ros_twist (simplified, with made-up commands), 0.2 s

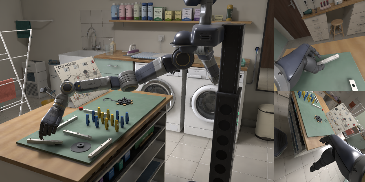R 270 -401 173, 0 0 -100, 71 71 0, 96, tips 15 -12 123, 21 106 124, 4 106 125, -13 107 122, -28 104 102. L 608 607 58, 33 10 -94, 31 -95 0, 13, tips 15 -27 125, 16 -67 125, 6 -44 74, -10 -40 66, -22 -39 60. Base. Camera -248 1390 603, 42 -86 -30, -90 -43 -1

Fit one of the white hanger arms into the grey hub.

right_twist: {linear: {x: 0.000, y: 0.000, z: 0.000}, angular: {x: 0.00, y: 0.00, z: 0.00}}
right_gripper: {position: 0.096}
right_thumb: {thumb_x: 0.000, thumb_y: 0.000, thumb_z: 0.000}
right_index: {index_x: 0.000, index_y: 0.000, index_z: 0.000}
right_middle: {middle_x: 0.000, middle_y: 0.000, middle_z: 0.000}
right_ring: {ring_x: 0.000, ring_y: 0.000, ring_z: 0.000}
right_little: {little_x: 0.000, little_y: 0.000, little_z: 0.000}
left_twist: {linear: {x: 0.000, y: -0.001, z: -0.075}, angular: {x: 0.00, y: 0.00, z: 0.00}}
left_gripper: {position: 0.008}
left_thumb: {thumb_x: 0.000, thumb_y: -0.027, thumb_z: 0.000}
left_index: {index_x: 0.001, index_y: 0.014, index_z: 0.005}
left_middle: {middle_x: 0.000, middle_y: 0.000, middle_z: 0.000}
left_ring: {ring_x: 0.000, ring_y: 0.000, ring_z: 0.000}
left_little: {little_x: 0.000, little_y: 0.000, little_z: 0.000}
cmd_vel: {linear: {x: 0.000, y: 0.000}, angular: {z: 0.00}}
